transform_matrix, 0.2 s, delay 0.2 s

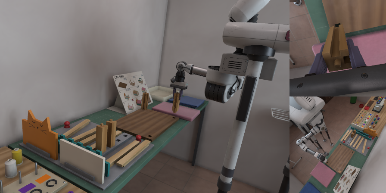R 554 -352 931, 0 1 -100, 100 0 0, 36. Base. Camera 96 1020 1318, 45 -85 -27, -87 -49 10
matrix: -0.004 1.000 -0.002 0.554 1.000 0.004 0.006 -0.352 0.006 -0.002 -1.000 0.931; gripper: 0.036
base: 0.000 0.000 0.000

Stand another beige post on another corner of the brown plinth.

matrix: -0.003 1.000 0.000 0.554 1.000 0.003 0.003 -0.353 0.003 0.000 -1.000 0.925; gripper: 0.026
